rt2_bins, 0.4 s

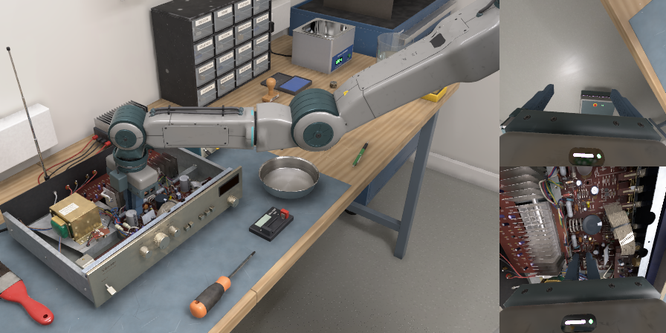R 799 -351 65, 9 -5 -99, -67 74 -10, 12. L 725 239 87, 0 0 -100, 0 -100 0, 110. Camera 655 524 768, -10 -81 -58, -99 13 -1

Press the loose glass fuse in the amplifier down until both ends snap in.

0 128 134 146 152 116 129 161 128 128 128 128 128 128 0
